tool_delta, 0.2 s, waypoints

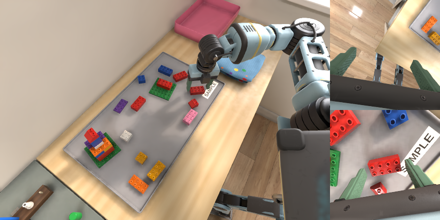R 170 612 480, 0 100 1, 99 0 15, 77. L -25 407 -103, 0 100 0, 24 0 97, 110. Base. Camera 1431, 4 86 51, 100 -4 0

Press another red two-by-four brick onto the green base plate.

R500500513 L500500500 B500500500
